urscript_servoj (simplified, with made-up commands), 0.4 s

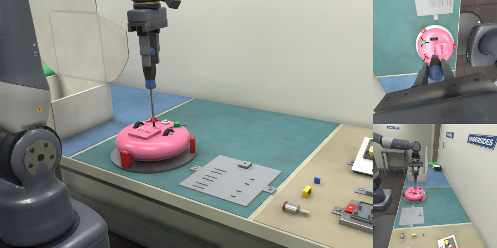R joints 1 11 82 -1 90 76, 425 -10 247, -4 -2 -100, -97 -22 4, 33. Torso joints 398. Base. Camera -317 -677 464, 74 57 -36, 59 -80 -5
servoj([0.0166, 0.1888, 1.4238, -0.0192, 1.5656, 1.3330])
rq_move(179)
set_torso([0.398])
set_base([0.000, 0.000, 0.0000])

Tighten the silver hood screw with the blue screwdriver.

servoj([-0.0036, 0.1734, 1.4411, -0.0439, 1.5259, 0.4137])
rq_move(200)
set_base([0.000, 0.000, -0.0004])
